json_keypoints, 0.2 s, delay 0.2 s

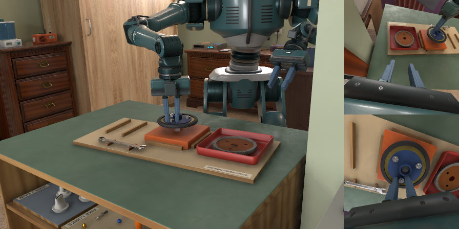R 557 -266 88, 0 0 -100, -9 100 1, 18. L 445 57 158, 55 -45 -70, -64 -77 -1, 36. Base. Camera 1516 -156 396, -95 -11 -30, -10 99 -4
{"right": {"points": [557.5, -266.3, 207.9, 558.9, -284.7, 87.8, 555.6, -246.7, 88.0]}, "left": {"points": [378.3, 111.2, 242.1, 427.0, 35.7, 157.8, 462.5, 78.9, 158.1]}, "base": [0.0, 0.0, 0.000]}

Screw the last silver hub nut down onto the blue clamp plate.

{"right": {"points": [557.4, -266.3, 207.6, 557.6, -279.3, 87.5, 556.7, -252.2, 87.7]}, "left": {"points": [378.5, 111.0, 241.9, 427.1, 35.5, 157.5, 462.7, 78.7, 157.8]}}
